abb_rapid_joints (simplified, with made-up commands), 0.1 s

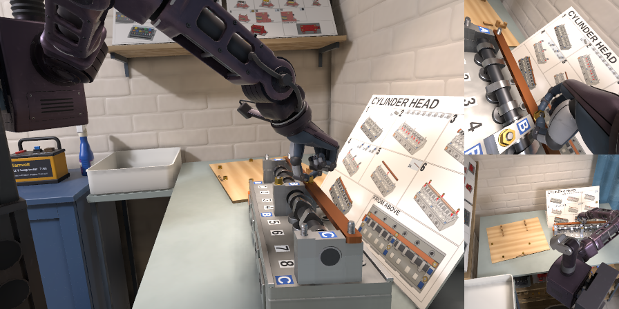R joints 56 118 -92 101 101 -19 -1, 262 -573 130, 0 0 -100, 94 -34 0, 3, tips 12 28 90, 17 49 92, 6 38 58, -8 34 53, -18 33 47. Torso joints 696. Base. Camera -214 -808 294, 74 64 -21, 65 -76 -5
MoveAbsJ [55.9,117.6,-91.8,101.1,101.4,-18.9,-1.0], v10, fine, tool0;
g_MoveTo 2.8;
Set_thumb [11.6,27.8,90.3];
Set_index [17.3,48.8,92.2];
Set_middle [5.6,37.6,58.1];
Set_ring [-8.0,34.3,52.6];
Set_little [-18.2,33.1,47.3];
Set_torso [695.7];
Set_base [0.0,0.0,0.0];

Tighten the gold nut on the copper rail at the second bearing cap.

MoveAbsJ [55.7,117.6,-91.8,101.2,101.2,-18.8,-0.7], v10, fine, tool0;
g_MoveTo 0.1;
Set_thumb [16.6,30.3,88.8];
Set_index [16.2,45.9,90.7];
Set_middle [5.6,37.6,57.3];
Set_ring [-8.1,34.3,51.9];
Set_little [-18.0,33.1,46.9];
